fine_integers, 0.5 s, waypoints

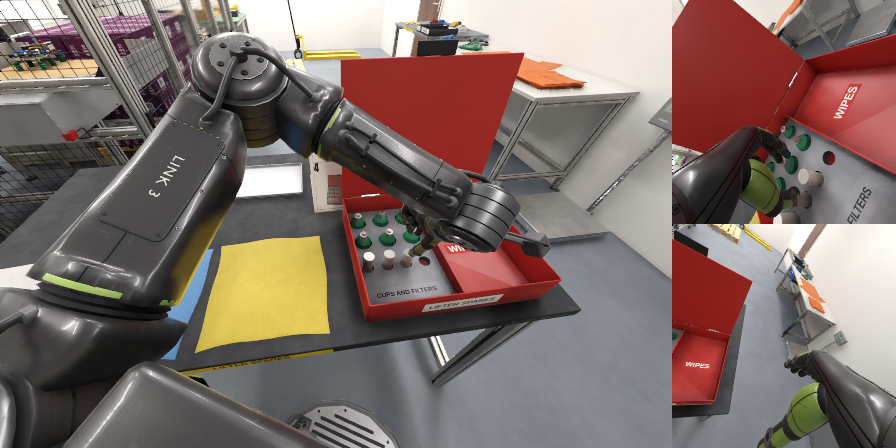R 454 -366 433, 0 0 -100, 100 0 0, 96, tips 15 -12 123, 21 106 124, 4 106 125, -13 107 122, -28 104 102. L 455 -16 105, 5 24 -97, -99 -9 -8, 41, tips 15 -19 124, 24 -74 125, 7 -75 125, -10 -40 66, -22 -39 59. Base. Head 20 46. Camera 98 25 484, 65 24 -72, 34 -94 0
45402,-36617,43323,-22204,-22177,-9,9600,1493,-1202,12307,2112,10563,12424,394,10632,12533,-1255,10667,12163,-2815,10435,10223,45484,-1639,10503,-21674,19545,1800,4075,1468,-1867,12395,2377,-7406,12534,654,-7477,12537,-979,-4004,6615,-2155,-3939,5929,0,0,0,3484,8011

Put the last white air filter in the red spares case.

45397,-36550,43355,-22217,-22190,3,9600,1492,-1200,12307,2113,10562,12425,393,10631,12533,-1256,10666,12164,-2815,10434,10224,43199,7516,13648,-22448,18865,1683,4075,1454,-1878,12395,2375,-7424,12536,709,-7490,12468,-982,-4008,6631,-2077,-3948,5949,15,2,1,3459,8008
